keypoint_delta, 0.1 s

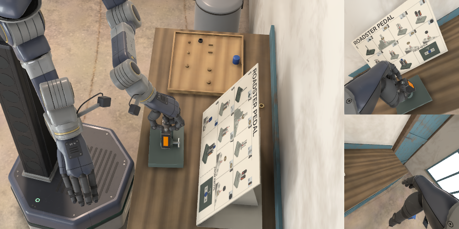R -197 1212 738, 0 100 0, 35 0 -94, 96, tips 15 -12 123, 21 106 124, 4 106 125, -13 107 122, -28 104 102. L -1 1389 1020, 0 99 -12, -100 0 1, 5, tips 17 -32 106, 18 -62 108, 7 -43 74, -10 -41 65, -21 -39 60. Base. Camera 1524, 1 79 61, 100 -1 0

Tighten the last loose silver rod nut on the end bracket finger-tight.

R500500500 L495501499505500493512500511t500500500i500500500m500500499r500501501l501500499 B500500500
